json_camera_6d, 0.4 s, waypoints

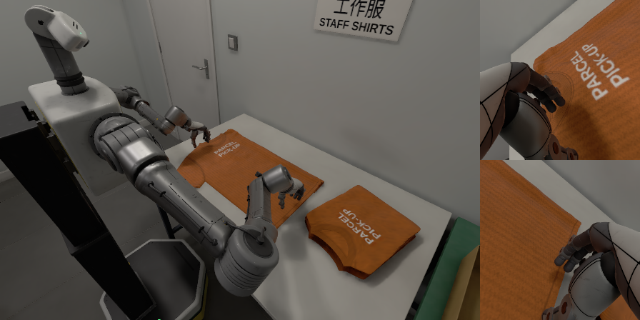R 194 162 949, 3 78 63, 72 -45 53, 61, tips 12 12 134, 25 90 135, 7 90 135, -11 90 132. L -213 -95 1281, 2 78 63, -71 45 -54, 61, tips 12 -12 134, 25 -90 135, 7 -90 135, -11 -90 131. Base. Camera 792, -2 -78 -63
{"right": {"position": [0.194, 0.162, 0.949], "rotation": [-0.697, -0.438, 0.568, 0.717, -0.453, 0.530], "gripper": 0.061, "thumb": [0.012, 0.012, 0.134], "index": [0.025, 0.090, 0.135], "middle": [0.007, 0.090, 0.135], "ring": [-0.011, 0.090, 0.132]}, "left": {"position": [-0.213, -0.095, 1.281], "rotation": [0.701, 0.438, -0.563, -0.713, 0.452, -0.536], "gripper": 0.061, "thumb": [0.012, -0.012, 0.134], "index": [0.025, -0.090, 0.135], "middle": [0.007, -0.090, 0.135], "ring": [-0.011, -0.090, 0.131]}, "base": [0.000, 0.000, 0.000]}

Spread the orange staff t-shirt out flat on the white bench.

{"right": {"position": [0.176, 0.200, 0.957], "rotation": [-0.698, -0.438, 0.567, 0.716, -0.451, 0.532], "gripper": 0.062, "thumb": [0.012, 0.012, 0.134], "index": [0.025, 0.090, 0.135], "middle": [0.007, 0.090, 0.135], "ring": [-0.011, 0.090, 0.132]}, "left": {"position": [-0.231, -0.057, 1.289], "rotation": [0.695, 0.443, -0.566, -0.719, 0.446, -0.533], "gripper": 0.062, "thumb": [0.012, -0.012, 0.134], "index": [0.024, -0.090, 0.135], "middle": [0.007, -0.090, 0.135], "ring": [-0.011, -0.090, 0.131]}, "base": [0.000, 0.000, 0.000]}
